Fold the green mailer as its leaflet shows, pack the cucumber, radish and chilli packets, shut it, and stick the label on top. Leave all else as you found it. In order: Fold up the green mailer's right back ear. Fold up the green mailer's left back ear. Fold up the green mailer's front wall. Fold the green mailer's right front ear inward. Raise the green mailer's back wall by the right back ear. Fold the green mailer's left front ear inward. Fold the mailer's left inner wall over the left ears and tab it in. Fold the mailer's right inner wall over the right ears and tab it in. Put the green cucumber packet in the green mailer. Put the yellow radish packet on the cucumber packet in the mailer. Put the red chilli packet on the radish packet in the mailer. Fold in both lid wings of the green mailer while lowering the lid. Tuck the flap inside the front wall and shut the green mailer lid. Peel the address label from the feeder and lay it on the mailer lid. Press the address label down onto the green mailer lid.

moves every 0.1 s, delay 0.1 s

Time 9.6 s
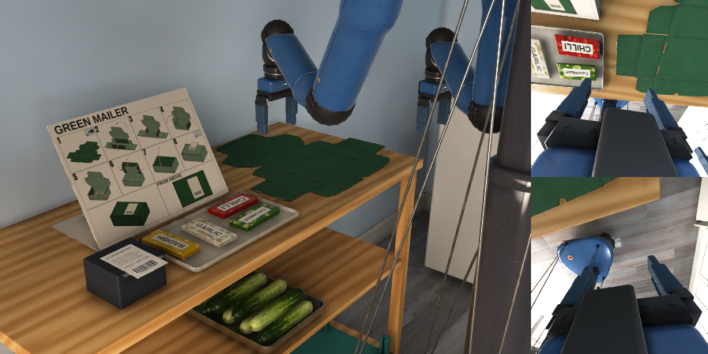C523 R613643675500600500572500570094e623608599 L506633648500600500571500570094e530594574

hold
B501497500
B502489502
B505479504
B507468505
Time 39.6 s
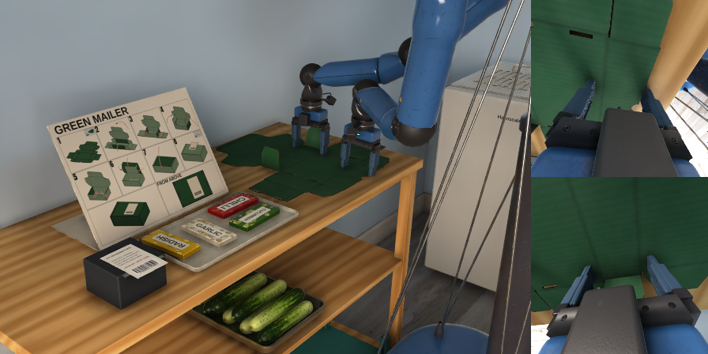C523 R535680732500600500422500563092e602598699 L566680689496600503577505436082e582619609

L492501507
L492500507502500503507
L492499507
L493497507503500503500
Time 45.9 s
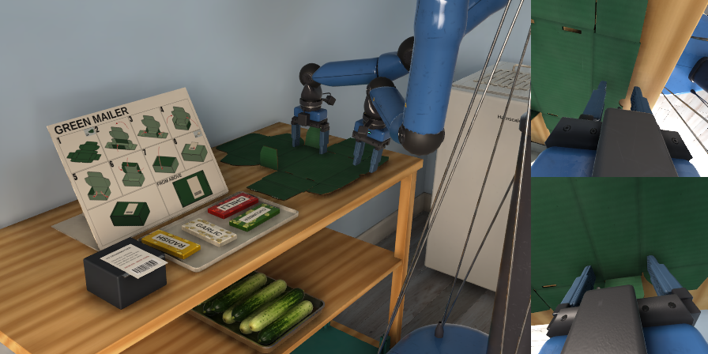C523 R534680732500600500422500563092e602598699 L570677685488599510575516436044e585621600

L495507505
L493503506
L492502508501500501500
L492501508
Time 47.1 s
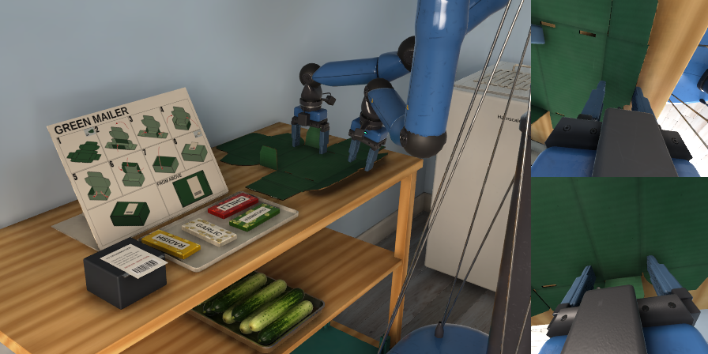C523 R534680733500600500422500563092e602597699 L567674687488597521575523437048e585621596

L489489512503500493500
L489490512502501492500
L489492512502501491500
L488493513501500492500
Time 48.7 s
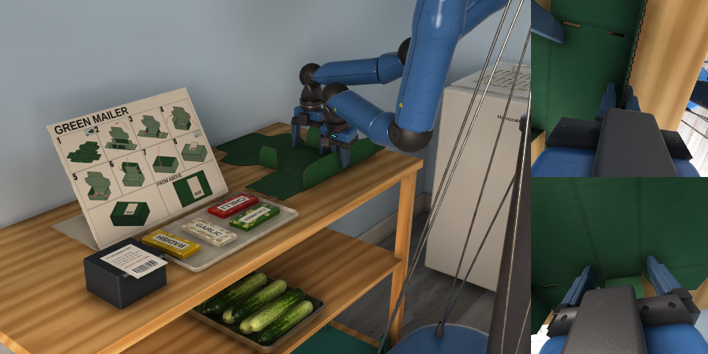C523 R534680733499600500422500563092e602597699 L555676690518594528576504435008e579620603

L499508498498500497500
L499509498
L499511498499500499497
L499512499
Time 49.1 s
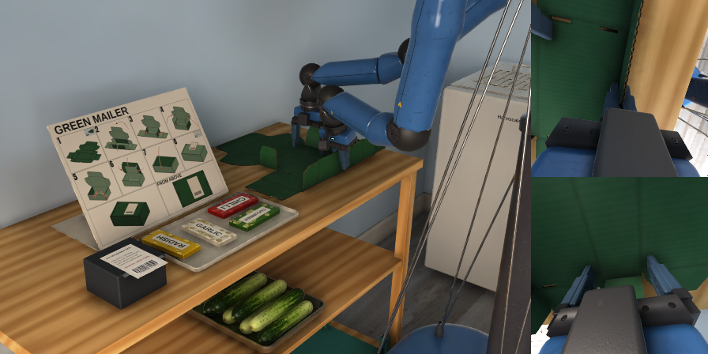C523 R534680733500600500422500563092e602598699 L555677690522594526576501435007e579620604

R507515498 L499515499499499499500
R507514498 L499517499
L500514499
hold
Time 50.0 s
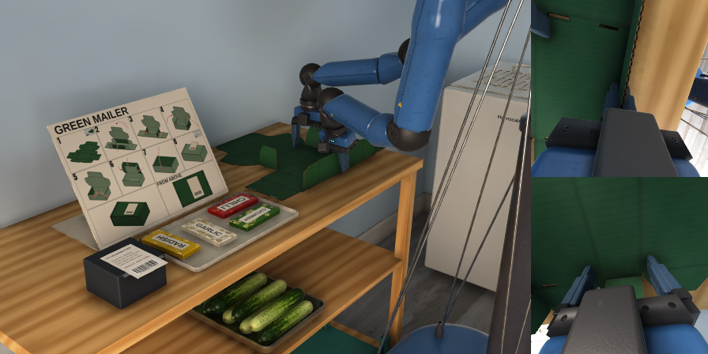C523 R535680732500600500422500563092e602598699 L555679690522594526575501434007e579620604

R504473499501502501500
R501450501502505503460
R512453497500515504460
R526466493497526506460
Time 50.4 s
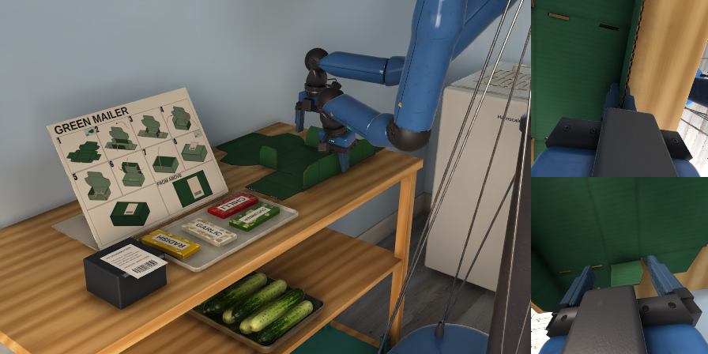C523 R539663731496600502429496571094e612606694 L555679690522594526575501434007e579620604

R538480491495535508500
R546489490494541510460
R549495486493544509460
R549497482492545508460
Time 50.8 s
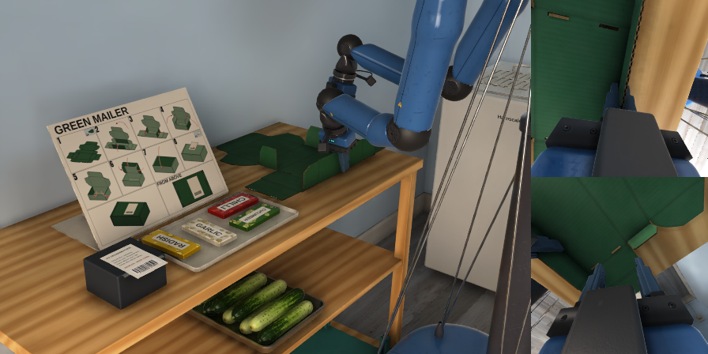C523 R555657726483599501473495596054e628615688 L555679690522594526575501434007e579620604

R547499478490545506460
R546502474489544504466
R544509473488542501500
R540518474488539500500
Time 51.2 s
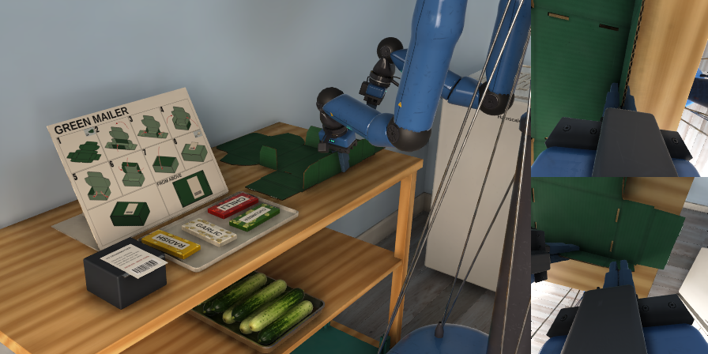C523 R576656715475597501538509592000e652621674 L555679690522594526575501434007e579620604

R523535485490527498500
R503552499493510496500
R491544512496501497500
R486519521496499499500
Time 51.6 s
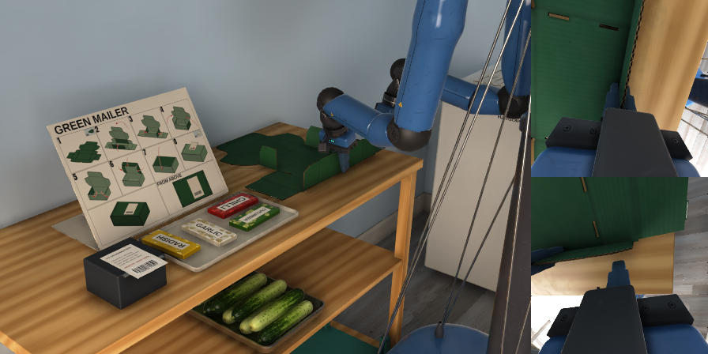C523 R584673710478597496565518574000e663621667 L555679690522594527575501434007e579620604

R482504523494499500500
R479500520492499500500
R473500514491499500500
R466500507491498500500
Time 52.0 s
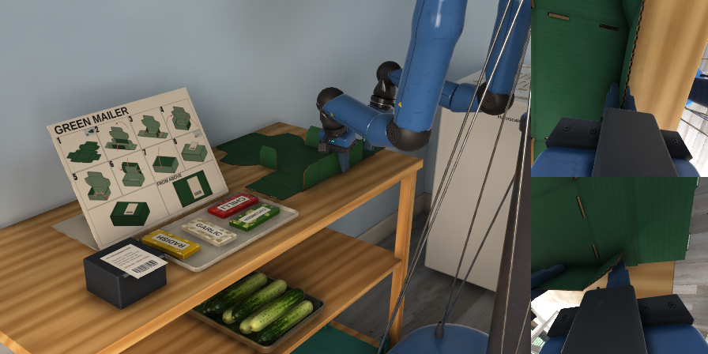C523 R575675719477596484564527572000e649621678 L555679690522594526575501434007e579620604

R466501498491498501500
R471501490492499502500
R477501485493499503500
R482501482494500504500
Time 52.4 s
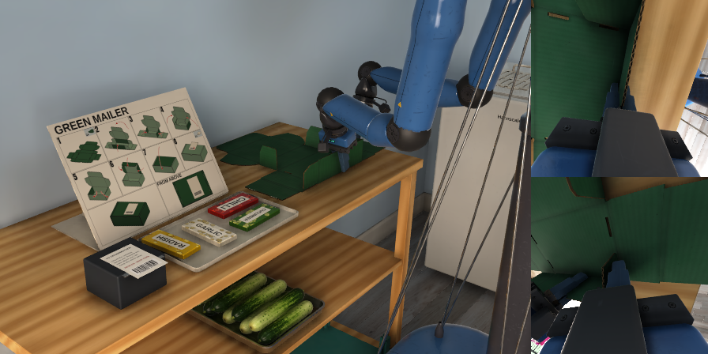C523 R564675717476593474562536570000e641619683 L555679690522594526575501434007e579620604

R488501480495500504500
R493501479496500504500
R497501480496500503500
R501501482496500502500
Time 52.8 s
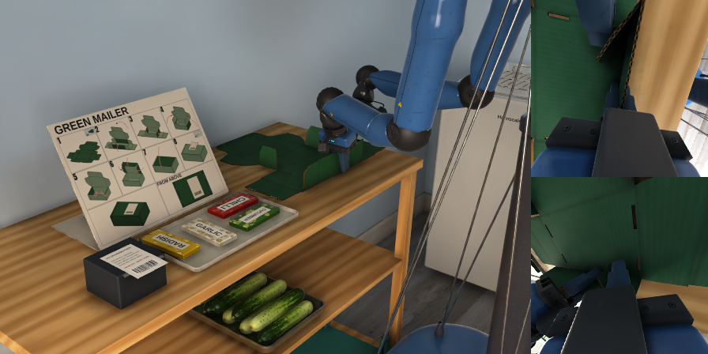C523 R559675707471590467559544568000e641619682 L555679690522594526575501434007e579620604

R502502489
R500502497499500501500
R497499508503494500500
R494496518507486499540
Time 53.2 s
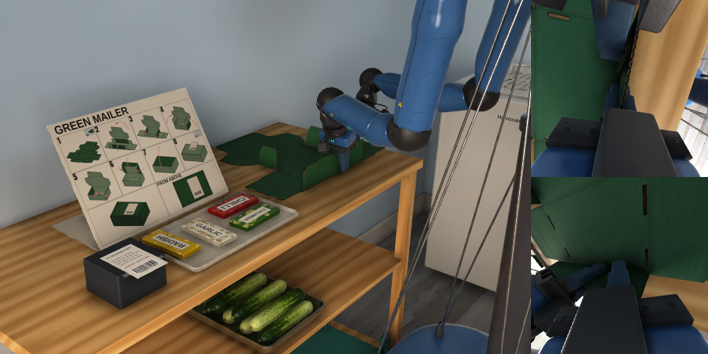C523 R560675704469589465558546567000e644620679 L555679690522594526575501434007e579620604

R490489526513476499540
R488482532518467498540
R485474532520462498540
R483469528519461498540
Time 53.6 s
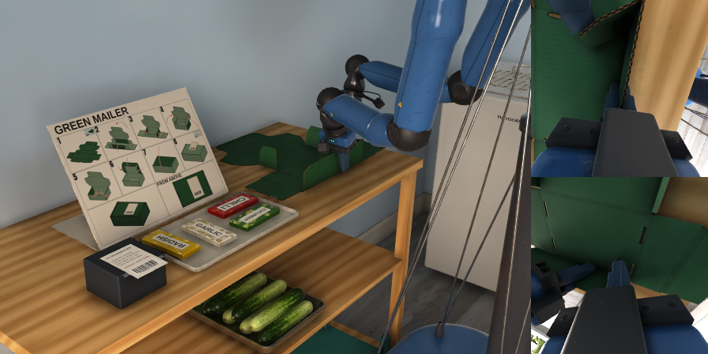C523 R556668715483596476525527593004e634617685 L555679690522594526575501434007e579620604

R480475527516460498540
R477486528513459498540
R474494529510457498540
R473499530508457498533
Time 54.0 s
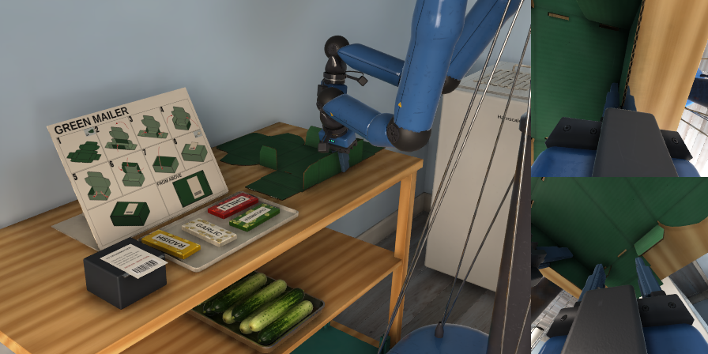C523 R548658727495600493465505593062e621611692 L555679690522594526575501434007e579620604

R477515526506465498500
R484534518504476499500
R491539510502487499500
R497533504501495500500
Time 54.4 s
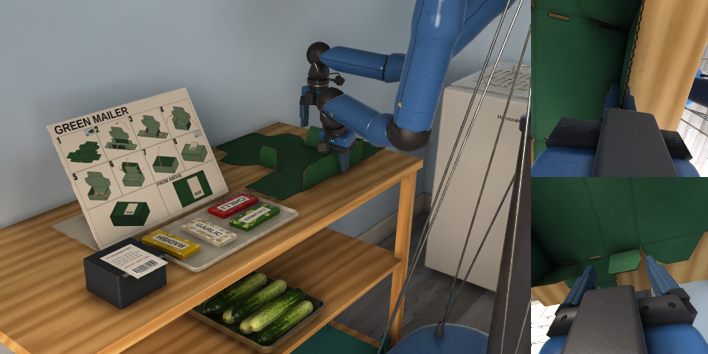C523 R540667736500600499426501568088e609603698 L555679690522594526575501434007e579620604

R499521501
R499510500
hold
hold
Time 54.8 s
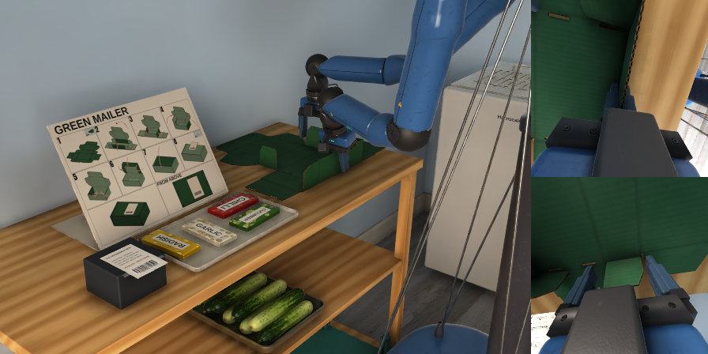C523 R539674736500600500425500566088e608602698 L555679690522594526575501434007e579620604

hold
hold
R499502502
R498502502
hold
R498502501
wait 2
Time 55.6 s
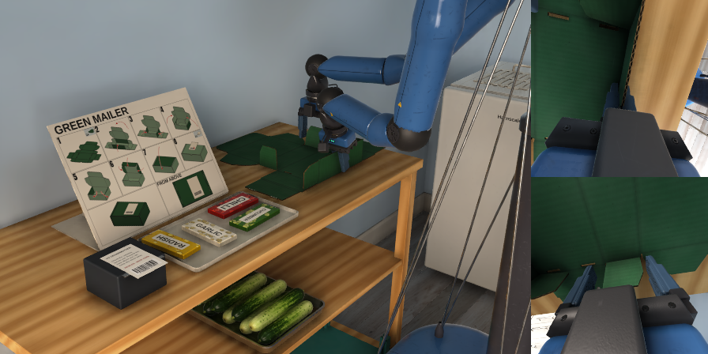C523 R539674736500600500425500566088e607602698 L555679690522594526575501434007e579620604

R503501498
R507501494
R507499494
R506496495
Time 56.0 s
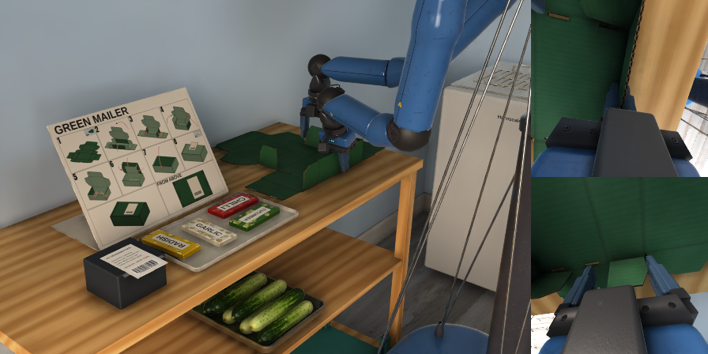C523 R541673735499600501425499566089e611605696 L555679690522594526575501434007e579620604

R507493494
R509491493
R511490490
R513492488
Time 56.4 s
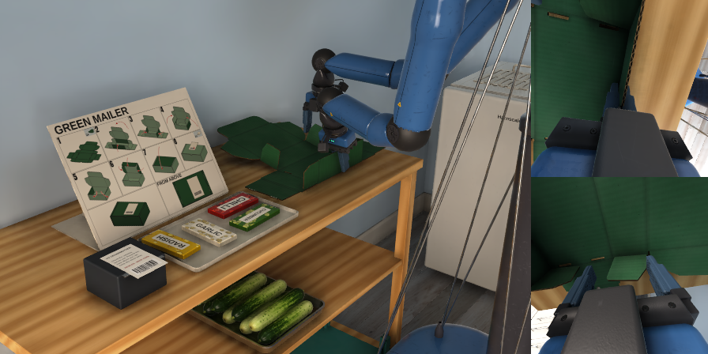C523 R543668733498600502425497566090e613607695 L555679690522594526575501434007e579620604

R515494487
R516496486
R516499486
R516501487
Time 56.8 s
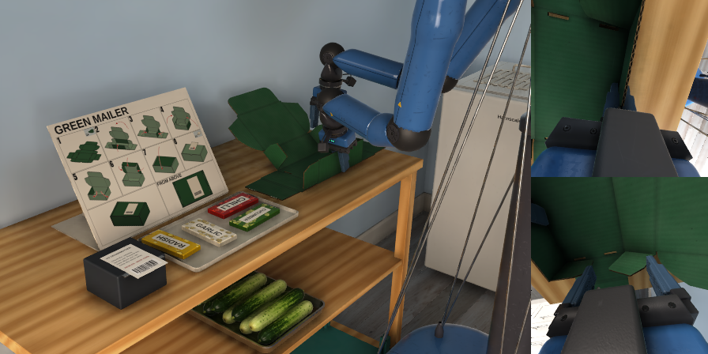C523 R548663728497600502425497566089e619611691 L555679690522594526575501434007e579620604

R516503487
R515504488
R514506489497500496500
R512506490
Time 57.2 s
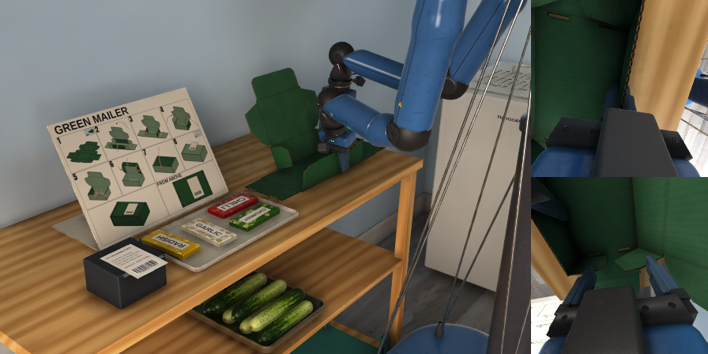C523 R554662723498600502425498566088e625614687 L555679690522594526575501434007e579620604

R511507490
R510508491
R507508495498500498500
R503508498
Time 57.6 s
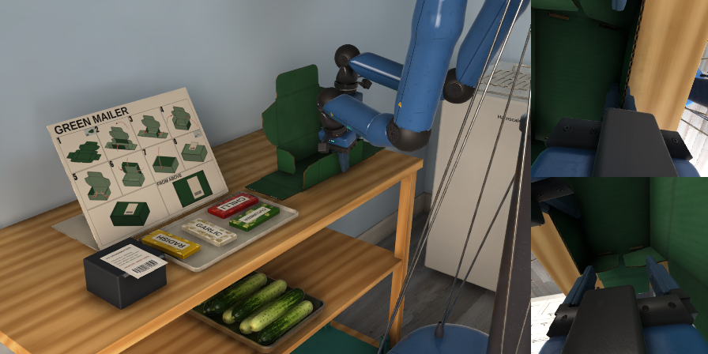C523 R559663719499600500425499566087e629616684 L555679690522594527575501434007e579620604

R502510498
R502511499
hold
hold
L500507499499500498523
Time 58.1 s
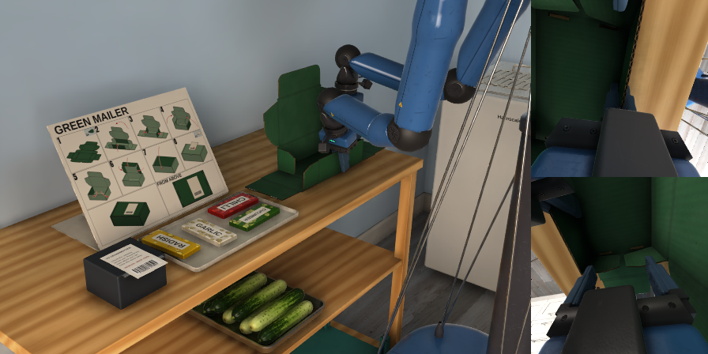C523 R559663719500600500425500566087e629616684 L555679690521594527576502434007e579620603

L500502499
L500498499
L499495498499499499500
L494489494498497500500
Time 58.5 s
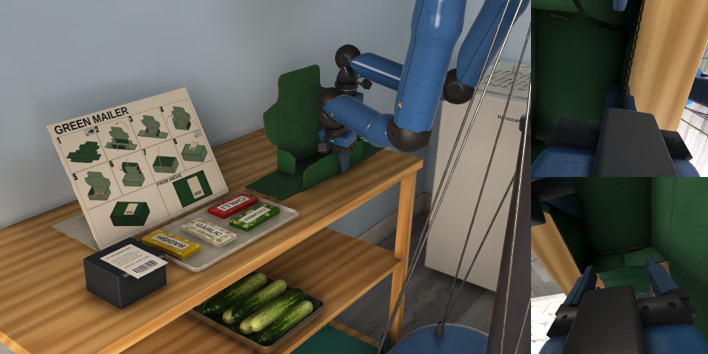C523 R559663719500600500425500566087e630616684 L555678689522594526576501434019e579620603

L489484489497496500500
L483475485497494501500
L478469480496492502500
L477468476494488502500
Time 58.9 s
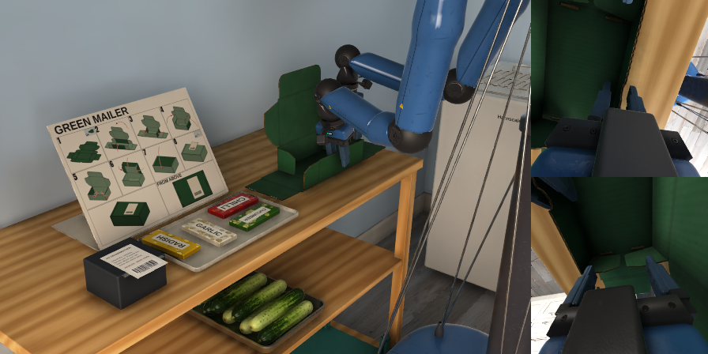C523 R559663719500600500425500566087e629616684 L551671684519595525579500439030e579620601

L478471474494483501470
L483482472495474499500
L487494471495465497500
L490499471495461496500
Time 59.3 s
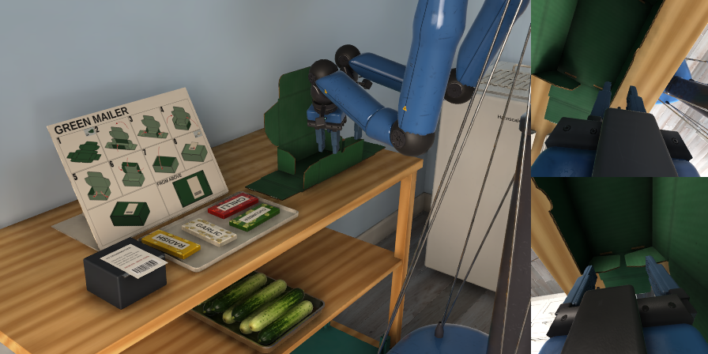C523 R559663719500600500425500566087e629616684 L542658673511597522593497463030e580621597

L490501472496461496500
L491506475497461496500
L493511480498461495500
L493516484499461494500
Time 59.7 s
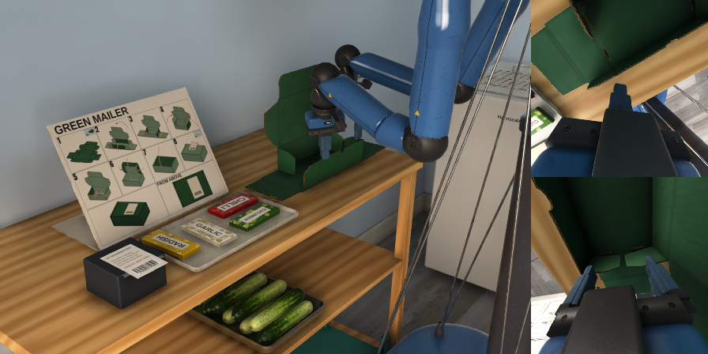C523 R559663719500600500425500566087e629616684 L538659660504598521597491523000e586621590

L493521488500462494500
L492532494500471495500
L490538500500482496500
L482525506499492498500
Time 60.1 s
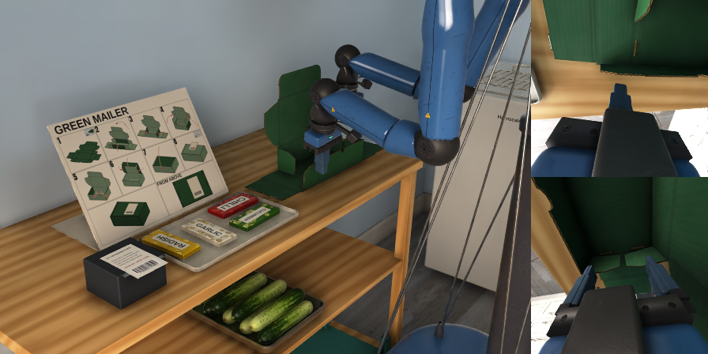C523 R559663719500600500425500566087e629616684 L535671654501598522568483571000e590621586

L475509510498498499500
L475501515496501498500
L479500520494501497500
L485500528494501497500
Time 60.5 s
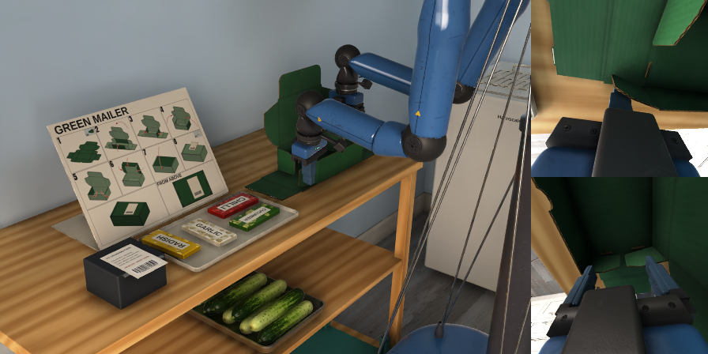C523 R559663719500600500425500566087e629616684 L527675658503598519565483574000e583621593

L492500533494501497500
L501500532496501498500
L508500529498501498500
L513501523499500498500
